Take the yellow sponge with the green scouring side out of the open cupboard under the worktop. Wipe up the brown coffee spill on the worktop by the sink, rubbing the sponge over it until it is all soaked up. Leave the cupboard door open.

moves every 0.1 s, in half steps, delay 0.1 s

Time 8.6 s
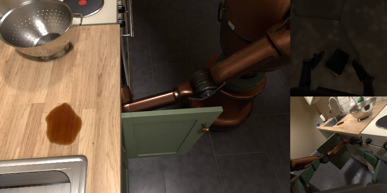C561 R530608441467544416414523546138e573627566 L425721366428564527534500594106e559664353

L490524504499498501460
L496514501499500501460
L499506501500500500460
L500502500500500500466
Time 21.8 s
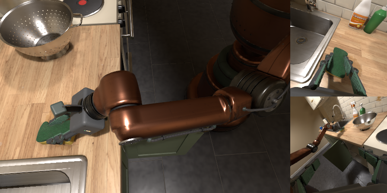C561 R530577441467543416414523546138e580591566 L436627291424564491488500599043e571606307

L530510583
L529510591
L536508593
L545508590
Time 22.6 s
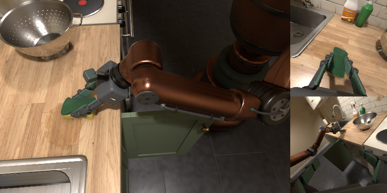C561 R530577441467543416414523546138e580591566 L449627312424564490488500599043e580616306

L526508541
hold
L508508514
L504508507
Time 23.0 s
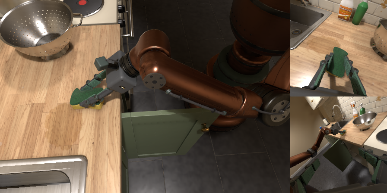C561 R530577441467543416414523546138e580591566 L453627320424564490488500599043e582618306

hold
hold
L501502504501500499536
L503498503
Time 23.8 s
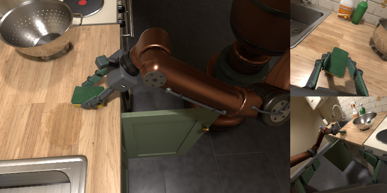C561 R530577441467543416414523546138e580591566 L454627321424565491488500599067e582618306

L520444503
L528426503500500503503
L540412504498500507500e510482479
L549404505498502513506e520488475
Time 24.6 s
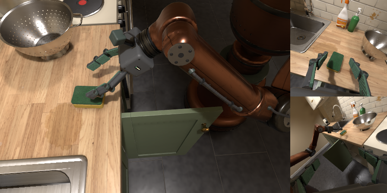C561 R530577441467543416414523546138e580591566 L463607322419558491489500599085e586615300

L524464505
hold
hold
hold
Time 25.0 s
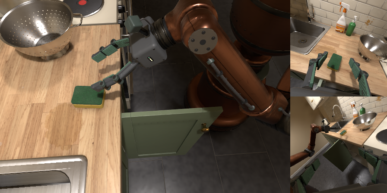C561 R530577441467543416414523546138e581591566 L468600323416554490489500599085e588614298

hold
hold
hold
hold
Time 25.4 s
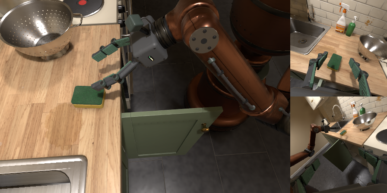C561 R530577441467543416414523546138e581591566 L468600323416554490489500599085e588614298

hold
hold
hold
hold
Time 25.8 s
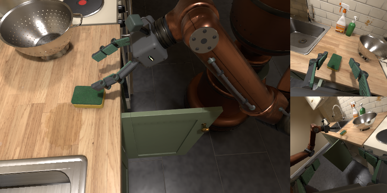C561 R530577441467543416414523546138e581591566 L468600323416554490489500599085e588614298

hold
hold
hold
hold
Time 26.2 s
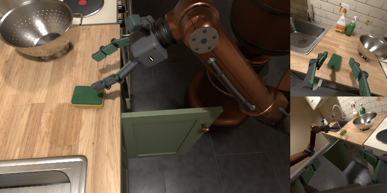C561 R530577441467543416414523546138e581591566 L468600323416554490489500599085e588614298

hold
hold
hold
hold
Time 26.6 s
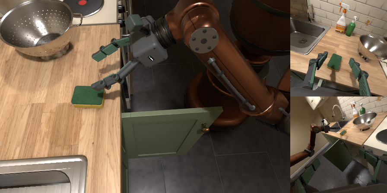C561 R530577441467543416414523546138e581591566 L468600323416554490489500599085e588614298

done
